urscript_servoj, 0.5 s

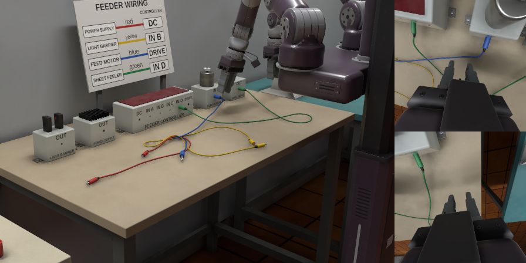R joints 19 38 28 86 1 28 -20, 454 -324 104, 0 1 -100, 1 -100 -1, 28. L joints -34 63 -11 98 149 -29 -119, 480 -29 98, 20 17 -97, 0 -99 -17, 30. Torso joints 819. Base. Camera -676 1542 613, 60 -73 -33, -77 -64 2
servoj([0.3313, 0.6574, 0.4923, 1.5017, 0.0146, 0.4883, -0.3516]) # right
rq_move(180) # right
servoj([-0.5953, 1.1044, -0.1925, 1.7142, 2.5992, -0.5063, -2.0833]) # left
rq_move(175) # left
set_torso([0.819])
set_base([0.000, 0.000, 0.0000])

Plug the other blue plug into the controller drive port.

servoj([0.3318, 0.6574, 0.4926, 1.5017, 0.0140, 0.4871, -0.3515]) # right
servoj([-0.4294, 0.8955, -0.0218, 2.0246, 1.9511, -0.3379, -1.4638]) # left
set_base([0.000, 0.000, -0.0002])
